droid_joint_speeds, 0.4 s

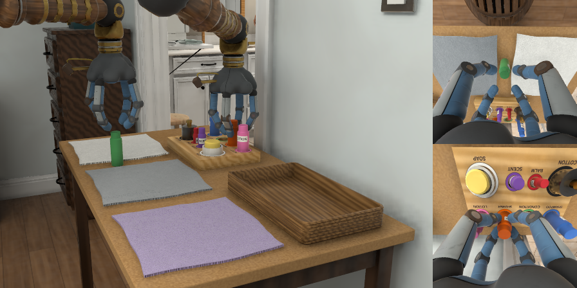R joints 11 58 -82 60 58 -80 4, 758 4 75, 0 0 -100, 70 71 0, 26, tips 0 -23 178, 22 0 179, 0 23 178, -23 0 179. L joints -98 61 115 123 -52 -87 -77, 431 49 123, 0 0 -100, -71 70 0, 53, tips 0 37 179, 37 0 178, 0 -36 179, -36 0 179. Torso joints 506. Base. Camera 161 -1192 408, 40 88 -27, 91 -42 0

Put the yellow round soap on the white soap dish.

[0.00, 0.00, 0.00, 0.00, 0.00, 0.00, 0.00, 0.85, 0.003, -0.023, 0.010, 0.040, -0.004, 0.020, 0.002, 0.042, 0.022, -0.039, -0.002, 0.019, 0.00, -0.01, 0.01, -0.01, 0.01, 0.01, 0.01, 0.73, 0.000, 0.000, 0.000, 0.000, 0.000, 0.000, 0.000, 0.000, 0.000, 0.000, 0.000, 0.000, 0.000, 0.000, 0.000, 0.000]
